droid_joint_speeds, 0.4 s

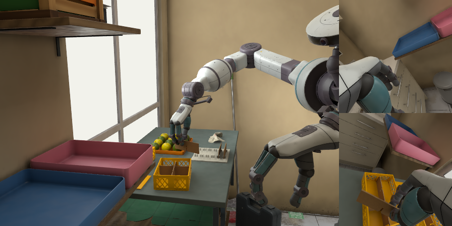R joints -18 114 34 114 104 -33 -8, 669 -320 161, -1 -1 -100, 73 68 -2, 0, tips 21 48 153, 34 66 155, 8 68 154. L joints 131 106 -92 136 62 -62 45, 536 489 273, 20 3 -98, -97 -13 -21, 59, tips 21 -18 154, 34 -97 155, 9 -98 155. Torso joints 415. Base. Camera 788 1090 574, -5 -98 -19, -100 5 -2

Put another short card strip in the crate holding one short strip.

[-0.54, 0.42, 0.52, -0.41, 0.66, -0.10, -0.89, 1.00, 0.000, 0.000, 0.000, 0.000, 0.000, 0.000, 0.000, 0.000, 0.000, 0.00, 0.00, 0.00, 0.00, 0.00, 0.00, 0.00, 0.50, 0.000, 0.000, 0.000, 0.000, 0.000, 0.000, 0.000, 0.000, 0.000, 0.000, 0.000, 0.000, 0.000]
